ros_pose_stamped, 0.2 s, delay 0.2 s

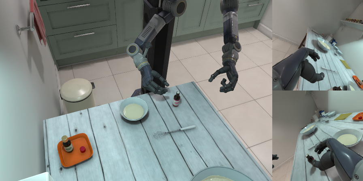R 345 -165 94, 59 69 -42, 76 -65 1, 28, tips 15 26 124, 23 68 126, 6 68 125, -10 40 66, -21 39 60. L 437 39 134, 20 -93 -31, -98 -21 -1, 50, tips 15 -14 124, 24 -79 125, 6 -79 125, -10 -40 66, -21 -39 60. Camera 945 -524 786, -65 23 -72, 33 94 0
right_pose: {position: {x: 0.3449, y: -0.1653, z: 0.0937}, orientation: {x: -0.764, y: -0.357, z: -0.488, w: 0.224}}
right_gripper: {position: 0.0276}
right_thumb: {thumb_x: 0.0150, thumb_y: 0.0256, thumb_z: 0.1245}
right_index: {index_x: 0.0231, index_y: 0.0681, index_z: 0.1258}
right_middle: {middle_x: 0.0061, middle_y: 0.0684, middle_z: 0.1254}
right_ring: {ring_x: -0.0102, ring_y: 0.0402, ring_z: 0.0663}
right_little: {little_x: -0.0210, little_y: 0.0392, little_z: 0.0598}
left_pose: {position: {x: 0.4373, y: 0.0392, z: 0.1337}, orientation: {x: 0.627, y: -0.510, z: 0.459, w: 0.368}}
left_gripper: {position: 0.0500}
left_thumb: {thumb_x: 0.0149, thumb_y: -0.0140, thumb_z: 0.1240}
left_index: {index_x: 0.0239, index_y: -0.0791, index_z: 0.1252}
left_middle: {middle_x: 0.0065, middle_y: -0.0789, middle_z: 0.1250}
left_ring: {ring_x: -0.0102, ring_y: -0.0399, ring_z: 0.0664}
left_little: {little_x: -0.0215, little_y: -0.0389, little_z: 0.0597}

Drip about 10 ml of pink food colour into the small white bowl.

right_pose: {position: {x: 0.3508, y: -0.1582, z: 0.0713}, orientation: {x: -0.765, y: -0.357, z: -0.486, w: 0.226}}
right_thumb: {thumb_x: 0.0151, thumb_y: 0.0256, thumb_z: 0.1245}
right_index: {index_x: 0.0241, index_y: 0.0681, index_z: 0.1258}
right_middle: {middle_x: 0.0060, middle_y: 0.0680, middle_z: 0.1254}
right_ring: {ring_x: -0.0103, ring_y: 0.0401, ring_z: 0.0662}
right_little: {little_x: -0.0207, little_y: 0.0394, little_z: 0.0598}
left_pose: {position: {x: 0.4376, y: 0.0386, z: 0.1335}, orientation: {x: 0.628, y: -0.510, z: 0.459, w: 0.368}}
left_gripper: {position: 0.0501}
left_index: {index_x: 0.0238, index_y: -0.0790, index_z: 0.1252}
left_middle: {middle_x: 0.0065, middle_y: -0.0788, middle_z: 0.1250}
left_ring: {ring_x: -0.0102, ring_y: -0.0398, ring_z: 0.0664}
left_little: {little_x: -0.0212, little_y: -0.0389, little_z: 0.0597}
